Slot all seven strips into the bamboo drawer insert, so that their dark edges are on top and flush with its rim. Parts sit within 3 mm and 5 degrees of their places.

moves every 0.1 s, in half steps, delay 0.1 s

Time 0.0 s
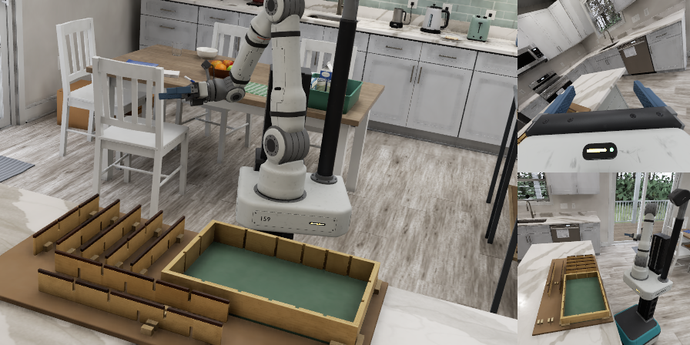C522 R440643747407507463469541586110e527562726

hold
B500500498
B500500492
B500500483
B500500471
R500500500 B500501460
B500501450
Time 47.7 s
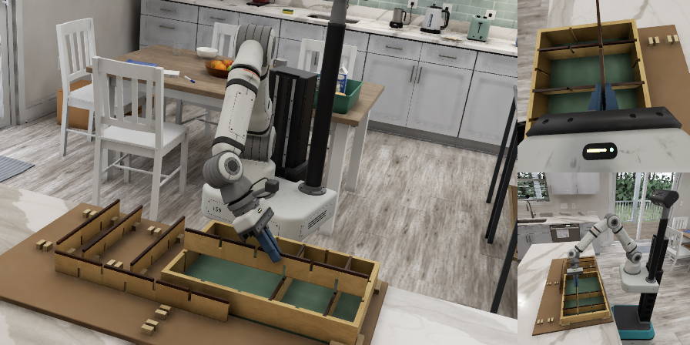C522 R532679565561577480467501406006e508578651

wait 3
R500502500
R500506500
R500510500
R500512500
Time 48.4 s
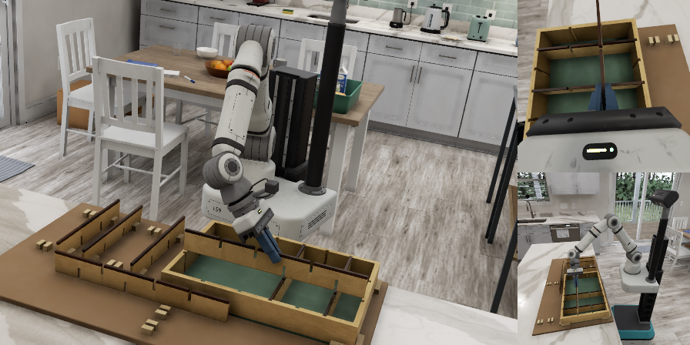C522 R532680564561577480467501406006e507578651

R500514500
R500516500
R501520502
R501524502
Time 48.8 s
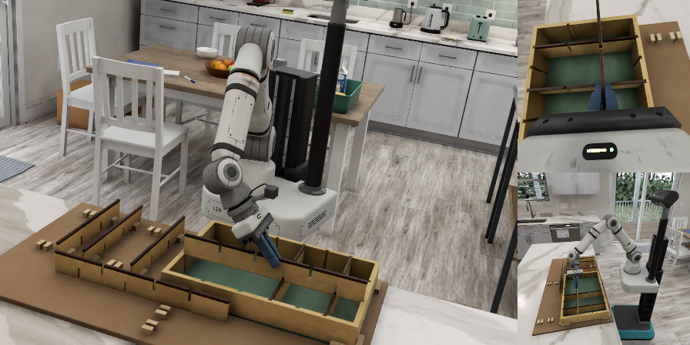C522 R532683564561577480467501406006e507579649

R500528500
R500532500500500500500
R500532500
R498530501
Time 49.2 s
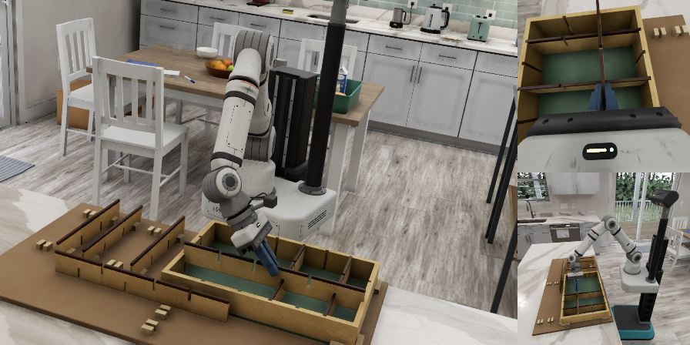C522 R532689564561577479467501406006e507581646

R498524501
R500518500
R500512500
R501506502
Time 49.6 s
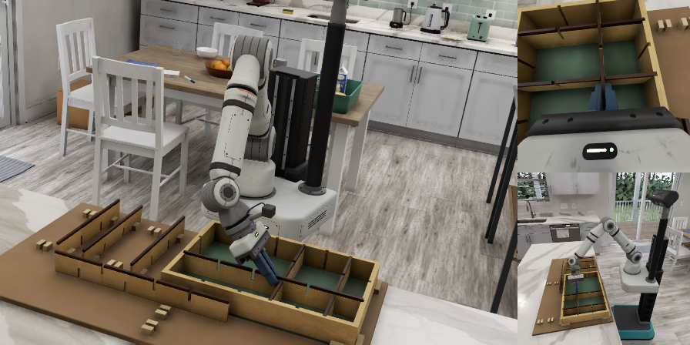C522 R532694564561576479467501406006e506584643

R501502502
hold
R500500500
hold
R500500500500500500514
hold
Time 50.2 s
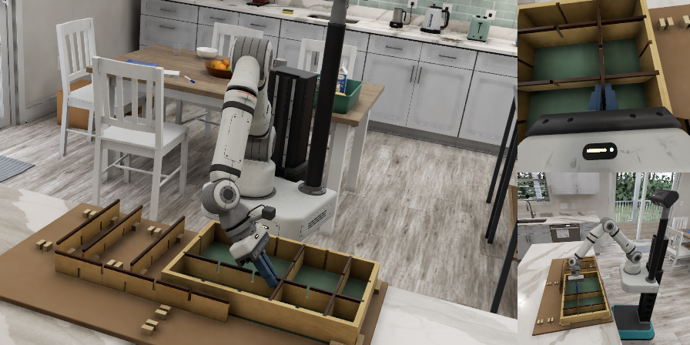C522 R532695565561577479467501406006e506584643

hold
hold
hold
hold
R500500500
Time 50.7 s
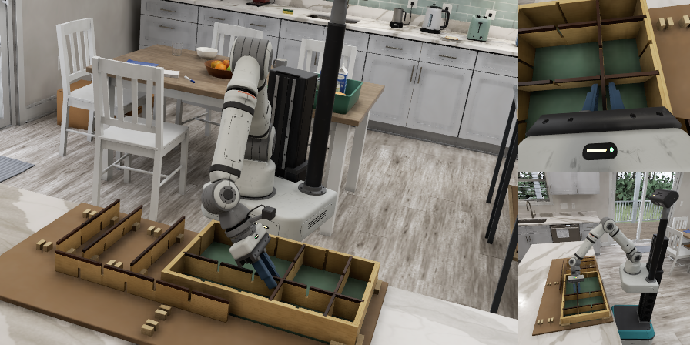C522 R532695565561577479467501406020e506584643

hold
hold
hold
R500486500
R500470500500500500514
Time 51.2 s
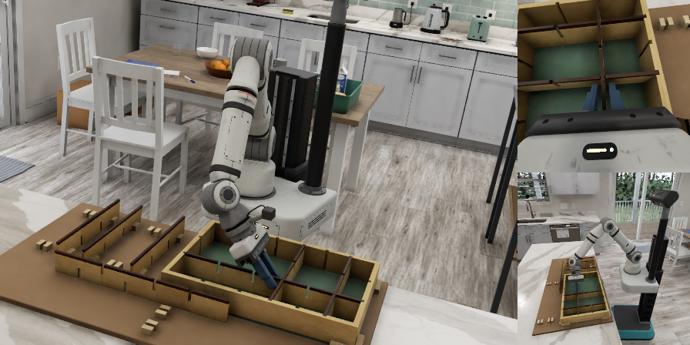C522 R532695564561577479467501406020e506584643

R496444501497494499500
R492428503497488499500
R481438500497476499500
R471464502498466501500
